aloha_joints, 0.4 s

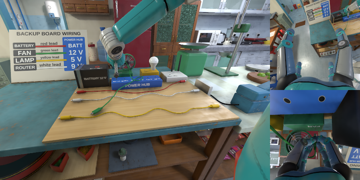R joints 84 54 -108 84 39 -65 70, 635 -411 99, 61 -51 -60, 78 29 55, 5, tips 0 -5 124, 9 0 124, 0 13 121, -13 0 121. L joints 5 75 51 131 -74 81 -50, 341 368 429, 72 -48 -50, -29 -86 42, 126, tips 0 73 123, 73 0 123, 0 -73 123, -73 0 123. Torso joints 464. Base. Head -44 28. Camera 142 -63 266, 64 -61 -47, -69 -72 0
[0.092, 1.315, 0.888, 2.285, -1.286, 1.416, -0.877, 1.00, 0.000, 0.073, 0.123, 0.073, 0.000, 0.123, 0.000, -0.073, 0.123, -0.073, 0.000, 0.123, 1.468, 0.941, -1.881, 1.473, 0.678, -1.131, 1.216, 0.04, 0.000, -0.005, 0.124, 0.009, 0.000, 0.124, 0.000, 0.013, 0.121, -0.013, 0.000, 0.121, 0.464, 0.000, 0.000, 0.000, -0.767, 0.489]

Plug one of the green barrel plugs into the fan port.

[0.090, 1.311, 0.888, 2.288, -1.288, 1.415, -0.878, 1.00, 0.000, 0.073, 0.123, 0.073, 0.000, 0.123, 0.000, -0.073, 0.123, -0.073, 0.000, 0.123, 1.453, 0.918, -1.904, 1.439, 0.673, -1.096, 1.243, 0.00, 0.000, -0.004, 0.123, 0.005, 0.000, 0.121, 0.000, -0.020, 0.093, 0.019, 0.000, 0.092, 0.466, 0.000, 0.000, 0.000, -0.764, 0.488]
